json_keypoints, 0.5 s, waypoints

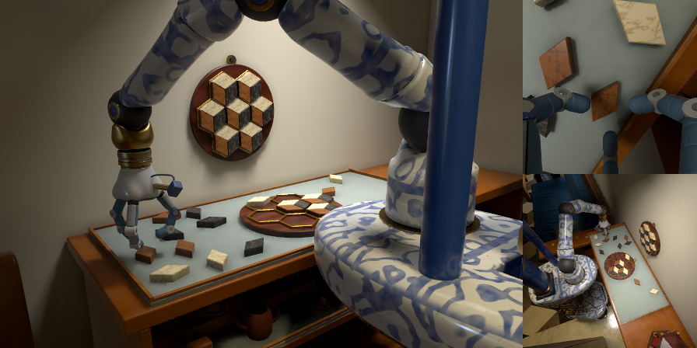R 414 373 48, -1 0 -100, 8 100 0, 47, tips 0 -32 133, 27 16 133, -27 16 133. Base. Camera -343 622 374, 79 -55 -25, -58 -82 -3
{"arm": {"points": [415.1, 372.7, 167.9, 411.7, 339.5, 47.9, 417.1, 406.2, 47.9], "thumb": [0.0, -31.7, 133.0], "index": [26.8, 15.7, 132.8], "middle": [-27.1, 16.4, 133.1]}, "base": [0.0, 0.0, 0.000]}

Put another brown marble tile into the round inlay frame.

{"arm": {"points": [422.7, 369.1, 135.5, 419.1, 335.8, 15.5, 425.1, 402.7, 15.6], "thumb": [0.0, -31.8, 133.0], "index": [27.1, 16.0, 132.8], "middle": [-26.5, 15.8, 133.0]}}
